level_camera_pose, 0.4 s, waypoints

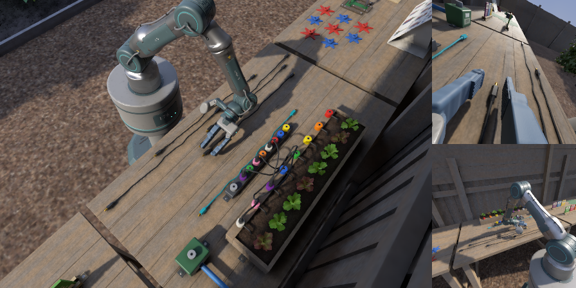R -54 948 550, -66 41 -63, -72 -9 69, 39. Base. Camera 987, -1 86 51, 100 1 0
R487737387434541437428491569039 B500500500

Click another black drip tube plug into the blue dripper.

R487741387434541436428492569020
